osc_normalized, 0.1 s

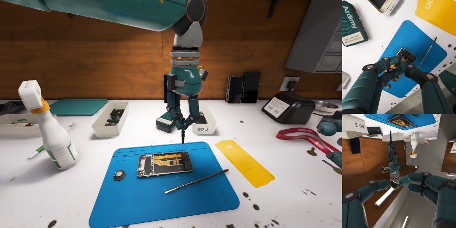R 338 -222 932, 50 87 0, -87 50 -1, 33, tips 0 -26 130, 12 25 131, -12 24 131. L 485 -33 863, 0 -1 -100, -78 -63 0, 0, tips 0 9 145, 12 -7 147, -12 3 143. Base. Head -1 29. Camera 198 -1 1047, 88 -1 -48, -1 -100 0

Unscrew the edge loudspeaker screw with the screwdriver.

[0.000, 0.000, 0.000, 0.000, 0.000, 0.000, 0.47, 0.000, 0.000, 0.000, 0.000, 0.000, 0.000, 0.000, 0.000, 0.000, -0.005, 0.004, 0.000, 0.001, 0.000, 0.186, 1.00, 0.000, 0.000, 0.000, 0.000, 0.000, 0.000, 0.000, 0.000, 0.000, 0.000, 0.000, 0.000, 0.000, 0.000]
